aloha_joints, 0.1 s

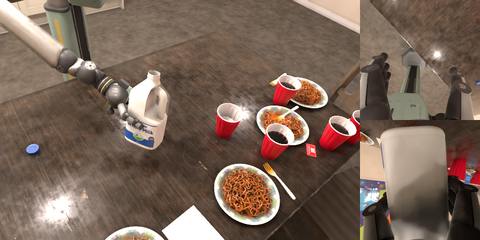R joints 70 119 -105 115 14 -15 -17, 447 -685 164, 88 -33 -34, 24 93 -27, 84, tips 0 -56 145, 23 46 147, 0 46 147, -23 47 147. L joints 156 -11 -129 75 -55 76 -93, 480 -75 422, 0 0 -100, 0 -100 0, 126, tips 0 76 145, 23 -74 147, 0 -74 147, -23 -74 147. Torso joints 631. Camera 565 -1267 805, -1 68 -73, 99 13 10
[2.724, -0.194, -2.255, 1.303, -0.956, 1.320, -1.627, 1.00, 0.000, 0.076, 0.145, 0.023, -0.074, 0.147, 0.000, -0.074, 0.147, -0.023, -0.074, 0.147, 1.220, 2.075, -1.829, 2.010, 0.252, -0.254, -0.289, 0.67, 0.000, -0.056, 0.145, 0.023, 0.046, 0.147, 0.000, 0.046, 0.147, -0.023, 0.047, 0.147, 0.631]

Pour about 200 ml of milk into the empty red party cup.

[2.727, -0.197, -2.260, 1.299, -0.955, 1.327, -1.630, 1.00, 0.000, 0.076, 0.145, 0.023, -0.074, 0.147, 0.000, -0.074, 0.147, -0.023, -0.074, 0.147, 1.232, 2.167, -1.883, 2.009, 0.269, -0.067, -0.188, 0.55, 0.000, -0.013, 0.139, 0.023, 0.021, 0.144, 0.000, 0.020, 0.144, -0.023, 0.020, 0.144, 0.629]
